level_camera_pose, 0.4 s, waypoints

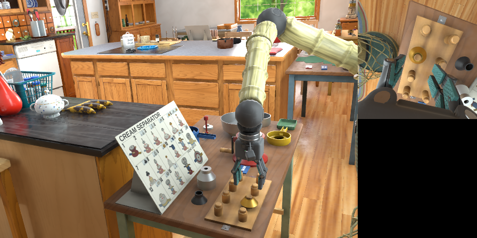R 193 567 948, 0 100 1, -90 0 44, 66. Base. Camera 668, -2 34 94, 100 7 0
R548642487500600501410500544066 B500500500

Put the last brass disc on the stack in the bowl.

R547649483500600501410499544066
